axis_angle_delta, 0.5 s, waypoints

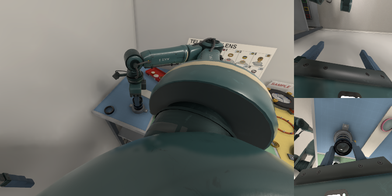R 294 -328 930, 0 0 -100, 56 -83 0, 51. L 347 153 958, 1 1 -100, 0 100 1, 110. Base. Head -58 47. Camera 72 -67 1304, 36 -58 -73, -85 -53 0

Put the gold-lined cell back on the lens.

right position: 0.0 0.0 -0.1; rotation: 0.00 0.00 -1.00 65.9; gripper: 4.1
left position: 0.0 0.0 0.0
base: 0.0 0.0 0.0
